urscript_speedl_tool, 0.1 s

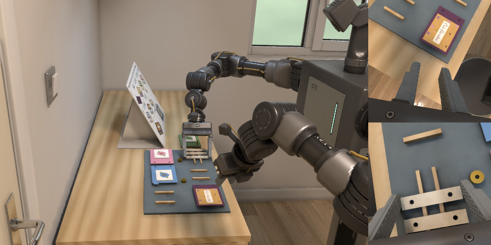R 75 633 1268, 5 85 -53, -100 0 -9, 84. L 130 507 867, -23 82 52, 91 -1 40, 28. Base. Camera 1483, 1 37 93, 100 -4 0

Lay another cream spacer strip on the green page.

speedl(in_tool([0.057, -0.006, -0.105, 0.00, 0.00, 0.00]), a=5) # right
rq_move(73) # right
speedl(in_tool([0.000, 0.000, 0.000, 0.00, 0.00, 0.00]), a=5) # left
rq_move(191) # left
set_base([0.000, 0.000, 0.00])
